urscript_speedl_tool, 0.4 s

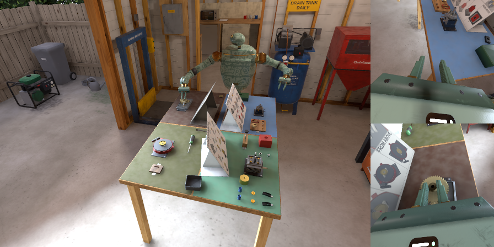R -70 1045 2006, -9 57 -82, -99 0 11, 21. L 934 1021 2074, -47 58 -66, -82 0 58, 38. Base. Camera 1150, -3 56 83, 100 5 0

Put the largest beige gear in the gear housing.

speedl(in_tool([-0.012, -0.003, 0.008, 0.00, 0.00, 0.00]), a=5) # right
rq_move(228) # right
speedl(in_tool([0.000, 0.000, 0.000, 0.00, 0.00, 0.00]), a=5) # left
rq_move(167) # left
set_base([0.000, 0.000, 0.000])
